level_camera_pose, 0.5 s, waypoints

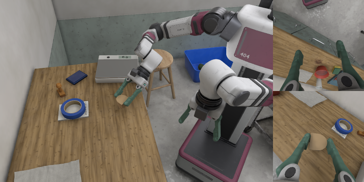R -56 669 639, -61 57 -54, -66 0 75, 48. L 199 555 409, 0 100 0, 82 0 -58, 100. Camera 756, 0 70 72, 100 0 0
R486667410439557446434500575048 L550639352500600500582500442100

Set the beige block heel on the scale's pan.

R481665440419558491488500599033
